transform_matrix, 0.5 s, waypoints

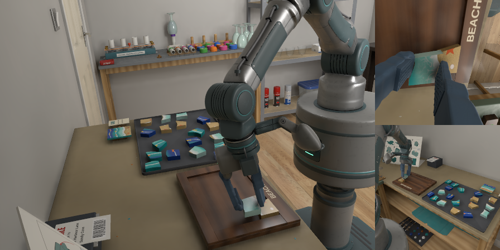R 559 350 60, -22 6 -97, -94 27 23, 34. Base. Camera 856 877 515, -25 -88 -40, -95 30 -8
matrix: -0.276 -0.935 -0.221 0.559 -0.961 0.270 0.056 0.350 0.008 0.228 -0.974 0.060; gripper: 0.034
base: 0.000 0.000 0.000

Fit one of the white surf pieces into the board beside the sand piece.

matrix: -0.273 -0.936 -0.222 0.559 -0.962 0.268 0.053 0.347 0.010 0.228 -0.974 0.060; gripper: 0.029
